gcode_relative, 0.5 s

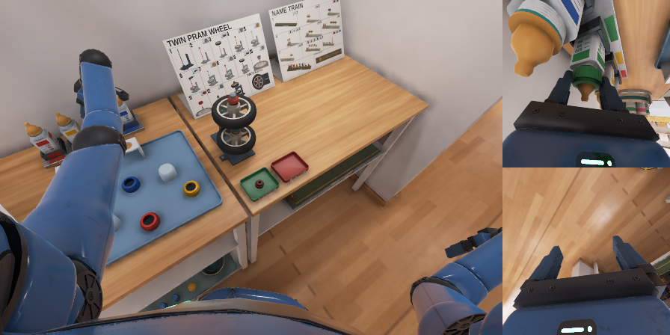R 367 -642 711, 0 0 -100, 0 100 0, 94. L 656 657 904, -2 58 -82, -100 -4 -1, 52. Base. Head 7 55. Camera 102 9 1447, 57 7 -82, 12 -99 0

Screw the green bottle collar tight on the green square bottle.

T2 G91 G1 X-0.3 Y0.8 Z-0.2 A-0.4 B-0.3 C-26.8 S43.2
